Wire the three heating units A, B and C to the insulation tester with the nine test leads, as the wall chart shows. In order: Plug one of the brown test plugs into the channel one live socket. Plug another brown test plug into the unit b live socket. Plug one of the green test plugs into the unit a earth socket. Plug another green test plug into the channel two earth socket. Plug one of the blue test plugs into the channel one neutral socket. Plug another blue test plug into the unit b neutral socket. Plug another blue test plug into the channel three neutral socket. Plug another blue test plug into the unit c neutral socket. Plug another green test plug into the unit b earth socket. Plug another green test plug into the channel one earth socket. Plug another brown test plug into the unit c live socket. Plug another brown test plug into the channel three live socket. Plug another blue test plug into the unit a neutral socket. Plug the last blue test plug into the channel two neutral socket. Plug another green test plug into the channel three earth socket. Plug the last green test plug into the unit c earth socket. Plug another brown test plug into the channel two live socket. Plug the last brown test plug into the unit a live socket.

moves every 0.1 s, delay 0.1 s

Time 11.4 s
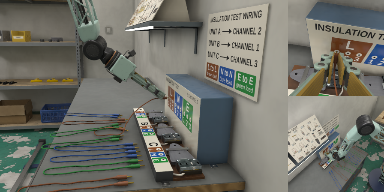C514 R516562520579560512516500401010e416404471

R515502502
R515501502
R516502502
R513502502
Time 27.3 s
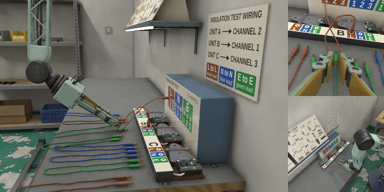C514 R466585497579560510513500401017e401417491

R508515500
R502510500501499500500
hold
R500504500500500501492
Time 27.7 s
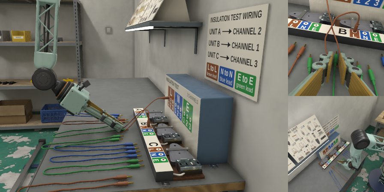C514 R470591497579560514517500402017e408422491

R500503500500500501492
R500503500500500500492
R500503500500500500492
R500503500500500501494
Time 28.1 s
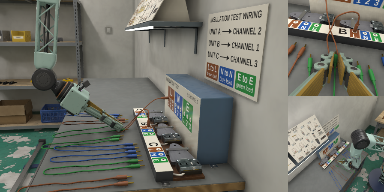C514 R470591497579560514518500402011e408422491

R500503499500500501494
R500503499499500501494
hold
hold
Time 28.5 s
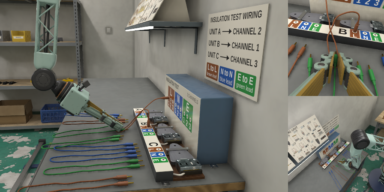C514 R470591497579560515518500402011e408422491

R492497499
R485489497502502501500
R482478497511509503500
R484471499520517506500
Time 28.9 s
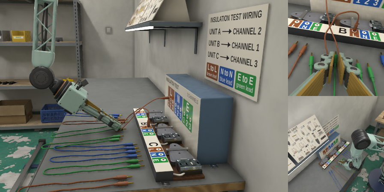C514 R467589497578560515517502401010e405420491

R490470500527523509500
R495473501532528510500
R498475502534530511500
R498475504534530511500
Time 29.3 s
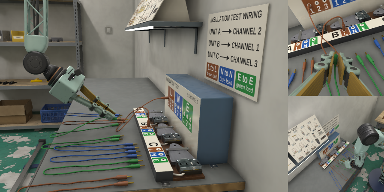C514 R463577496576564514483540410010e398405484

R500478505534530511500
R503481507533531510500
R506483509532532510500
R509486511532532511500
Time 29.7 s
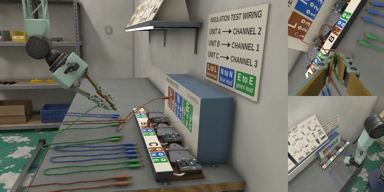C514 R462567499572569513441569458010e394392474

R512489514531532510500
R515492516531532510500
R516493518530533510500
R517493518530533510500
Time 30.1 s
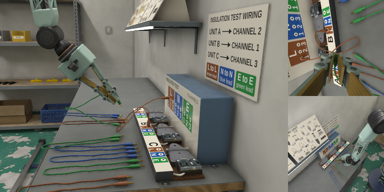C514 R467562505567573512426563526010e394386468

R517493519529533509500
R518492519529534509500
R520494520528534509500
R522498519526533508500
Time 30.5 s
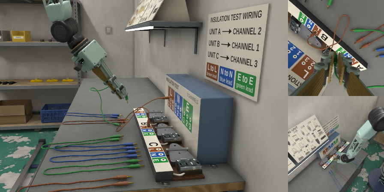C514 R475559513562578512449528582010e396385464

R526509516520525506500
R528521513513515503500
R529528508507506501500
R524529504
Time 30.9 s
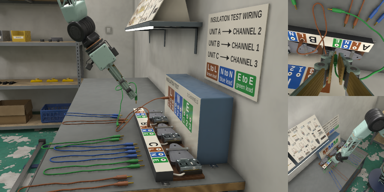C514 R486563520558581511485497599010e403391466

R515525502
R508520501500499499500
R502511499
hold
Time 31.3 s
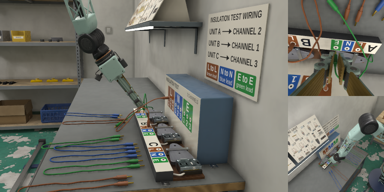C514 R493574522558581512487495599010e411400470

R499500500
R500501500
hold
hold
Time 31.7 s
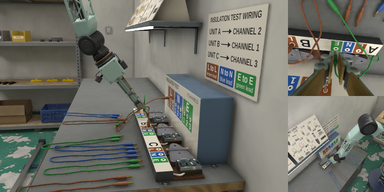C514 R493575521558581512486495599010e412401471

hold
R499502500
R499505501500500499500
R500508501
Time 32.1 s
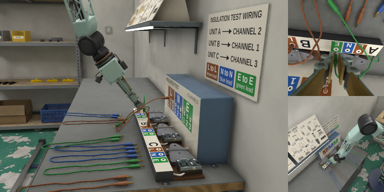C514 R493575521558581512486495599010e412401471

R500509500
R500509500
R500509500
R500512500
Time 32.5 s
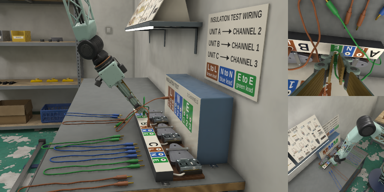C514 R493579522559580512486495599010e413404473

R501514500
R502516500
R502515500
R502514500
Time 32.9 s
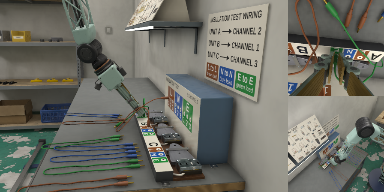C514 R493582522561579512486495599010e414407475

R502512500
R501506500
R499499500
R499498500
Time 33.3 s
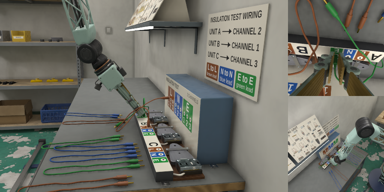C514 R493582522560579512486496599010e414407475

hold
hold
R500499500500500500510
hold
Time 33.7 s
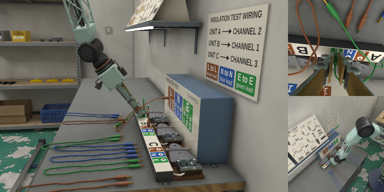C514 R493582522558580512486495599010e414406474

hold
hold
hold
hold
hold
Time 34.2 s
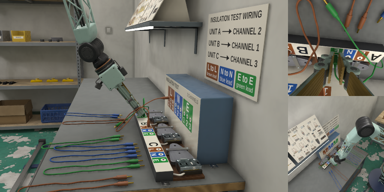C514 R493582522558580512486495599012e414406474

hold
R496496499
R490489498
R483479497
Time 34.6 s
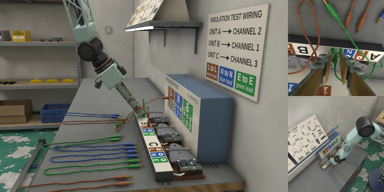C514 R492580521558580512486495599021e413405474

R477470497
R473465496497499500500
R472465497493497499500
R477476499488496498500
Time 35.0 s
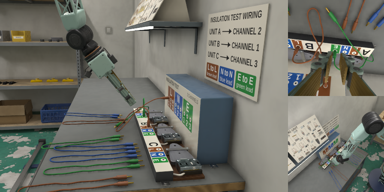C514 R482567520559580512484497599021e404394470

R485491500483495498500
R492504501480495499500
R494507501479494500500
R493504502479493501500
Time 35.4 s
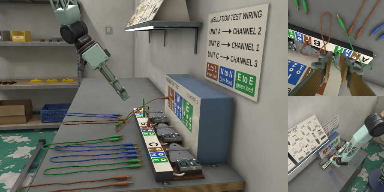C514 R476563520560580497476521595021e395391473

R493504501479493502500
R494505501478494504500
R494505502478493506500
R494505502479493508500
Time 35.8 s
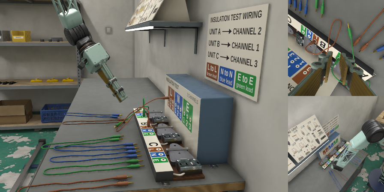C514 R473565520558579478464548580021e393398481

R494504501480493509500
R495504502481493510500
R495504502482493512500
R495504501483494514500
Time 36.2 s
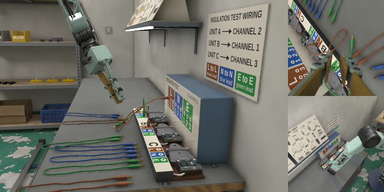C514 R470567521549578461448562558021e394407488

R495504501484494515500
R496504502485493516500
R496504501486493518500
R497504501487494519500
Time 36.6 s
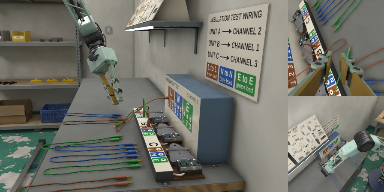C514 R467568522535577447428559537021e398417494

R498505501489494519500
R498505501491494520500
R498505500493494521500
R500507500494495522500
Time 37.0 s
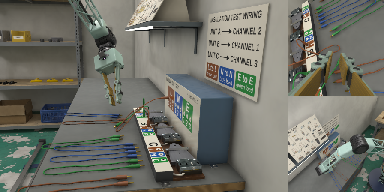C514 R466570522517576437410538521021e404428497

R504510500496499520500
R510515501498503518500
R515519501500507515500
R519521500500509512500
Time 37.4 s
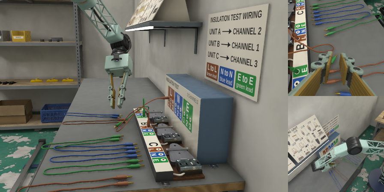C514 R468575523495575434403511520021e415443498

R518519500501509508500
R513515500501507505500
R507507499
R503503499
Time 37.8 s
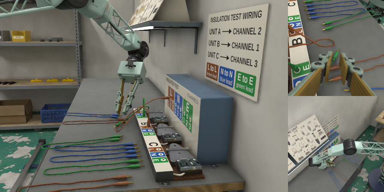C514 R474581523479574436405500531021e428461496

R501500500500500499500
R501500500
R500501498500502500500
R499503493499507500500
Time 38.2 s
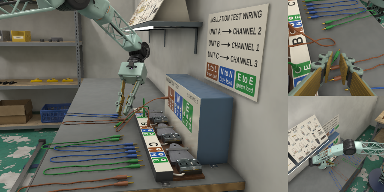C514 R474582523479574436405500531021e429462496

R499507488498512500500
R497513485498514501500
R496517486498513502500
R498518491
